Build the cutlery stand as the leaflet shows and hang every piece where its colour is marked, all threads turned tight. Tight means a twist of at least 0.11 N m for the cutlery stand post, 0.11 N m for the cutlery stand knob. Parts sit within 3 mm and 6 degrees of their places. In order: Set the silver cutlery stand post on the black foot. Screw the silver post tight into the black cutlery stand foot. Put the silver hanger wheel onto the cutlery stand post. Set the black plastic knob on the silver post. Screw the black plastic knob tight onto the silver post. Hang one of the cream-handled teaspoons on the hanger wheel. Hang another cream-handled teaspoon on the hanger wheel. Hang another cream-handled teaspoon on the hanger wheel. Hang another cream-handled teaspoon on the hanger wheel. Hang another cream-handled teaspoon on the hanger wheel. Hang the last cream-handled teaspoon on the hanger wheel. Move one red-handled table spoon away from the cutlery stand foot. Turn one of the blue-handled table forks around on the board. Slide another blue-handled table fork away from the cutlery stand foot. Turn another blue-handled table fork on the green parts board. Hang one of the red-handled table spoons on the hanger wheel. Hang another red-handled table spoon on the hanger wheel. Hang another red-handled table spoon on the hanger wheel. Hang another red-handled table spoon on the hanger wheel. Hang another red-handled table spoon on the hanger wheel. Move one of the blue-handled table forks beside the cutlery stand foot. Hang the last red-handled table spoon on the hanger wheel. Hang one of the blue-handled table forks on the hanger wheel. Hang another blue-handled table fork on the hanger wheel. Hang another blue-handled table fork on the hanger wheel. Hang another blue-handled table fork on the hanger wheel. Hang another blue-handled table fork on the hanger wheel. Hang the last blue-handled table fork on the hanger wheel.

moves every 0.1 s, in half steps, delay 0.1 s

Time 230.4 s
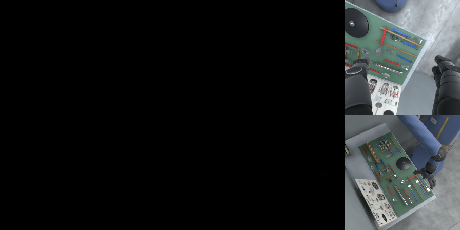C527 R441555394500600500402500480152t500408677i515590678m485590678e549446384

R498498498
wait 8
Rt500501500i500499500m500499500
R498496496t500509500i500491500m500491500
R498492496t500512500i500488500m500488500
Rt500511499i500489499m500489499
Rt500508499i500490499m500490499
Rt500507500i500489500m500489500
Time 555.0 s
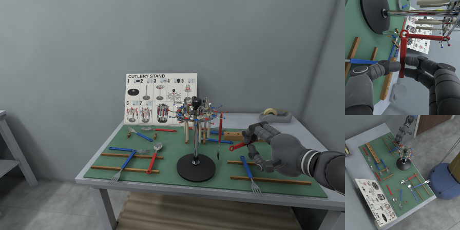C527 R554584369464529589493404529006t500485659i515513660m485513660e615463250

R453492460492516576500t500506496i500497499m500495497
R452494459490514577500e490546517
R451494457487512577500e489546516
R452496458486510575500e488546511
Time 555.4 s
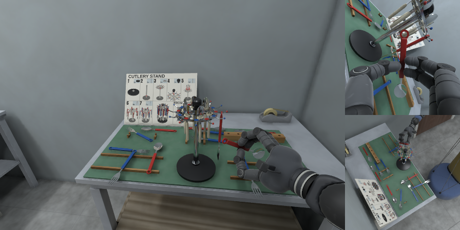C527 R545582361463515592550420533006t500485659i515513660m485513660e614471252

R453500457483508575500e489544508
R452502459482506573500e488544507
R452500469483506567500e488540507
R454498482484504559500
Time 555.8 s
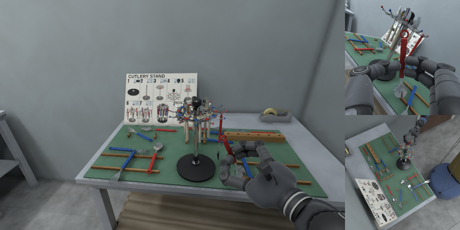C527 R535582352463507593585464537006t500485659i515514660m485513660e612479253

R463496500488502541500
R470494517492502526500
R479492523497500512500
R487490520
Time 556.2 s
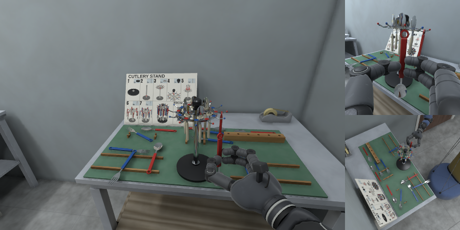C527 R527582352463504593593498537006t500485659i515514660m485513660e610485255

R493494510
hold
hold
R496496498
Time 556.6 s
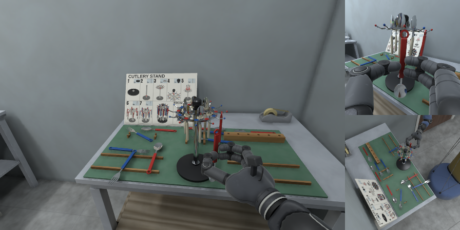C527 R526581355463503593593500537006t500485659i515514660m485513660e610485256

hold
R497488502499496498500
R498480507496490498500
R496476511496488498500
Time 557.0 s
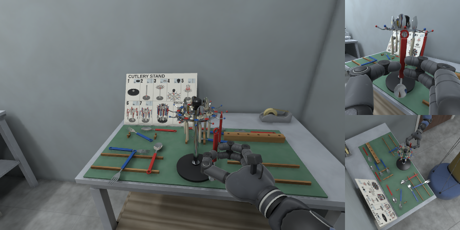C527 R526580355461504592592499539006t500485659i515514660m485513660e610484255

R494480515496490498500
R492488516
R490494517
R490498517500498500500
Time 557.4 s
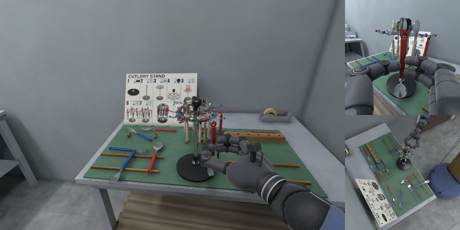C527 R524577359456506590590500544006t500485659i515514660m485513660e612478255

R490500517
R492502513
R494504509
hold
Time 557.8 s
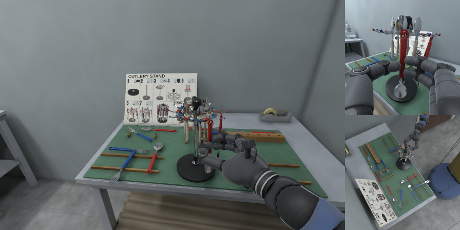C527 R523578362455506589589500545006t500485659i515514660m485513660e611480256

hold
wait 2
R500498500503498500500
R504500499506496501500t500505496i500498500m500496497
R510500503503488500500e502494509
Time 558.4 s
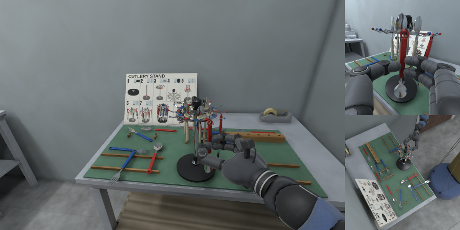C527 R523578363455506589589499545006t500485659i515514660m485513660e611480257

R513498508500478500500t500504497m500496498
R521496515500468500500
R525496517500462500500i500498499
R525496521500456500500
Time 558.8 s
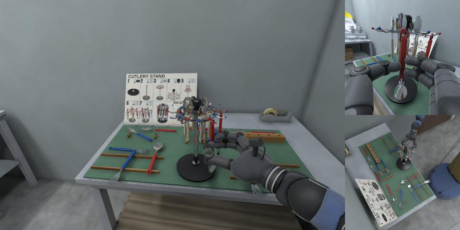C527 R526579364442504581581499558006t500486658i515514661m485514660e612477258

R526496525500452500500t500503498
R525496531500450500500m500496498
R522496533499448498500e492504563
R518496534499450498500e489508576
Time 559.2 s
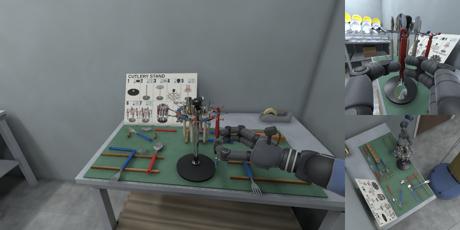C527 R531579369418503557557499582006t500485658i515514661m485514660e612474264

R515494536499452498500
R509496533499454498500
R507494532500458500500e476524575
R503496528500464500500e478524564
